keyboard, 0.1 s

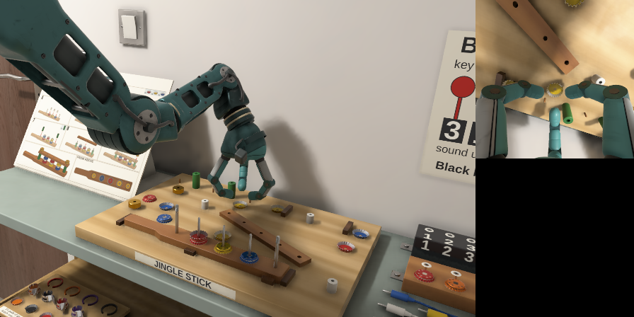R 25 363 806, 0 100 0, -82 0 57, 37, tips 0 -27 136, 23 13 137, -23 13 136. Base. Camera 414, 2 33 95, 100 -5 0

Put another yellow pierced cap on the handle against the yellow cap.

> f2
